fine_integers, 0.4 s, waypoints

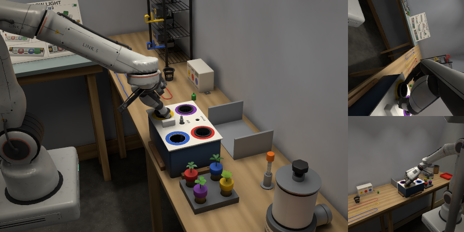R 488 140 136, 51 17 -85, -31 95 1, 29, tips 21 32 177, 22 102 178, 9 64 89, -15 61 79, -31 60 72. Base. Camera 303 -970 800, 17 83 -52, 97 -22 -3
48850,13963,13578,-4004,25518,1235,2940,2118,3233,17655,2155,10202,17793,935,6404,8860,-1461,6082,7911,-3133,5975,7209,0,0,0

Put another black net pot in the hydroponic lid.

48874,13968,13596,-4004,25518,1235,3177,2122,3005,17674,2128,10408,17805,938,6407,8851,-1497,6134,7874,-3068,5965,7209,1,-2,0
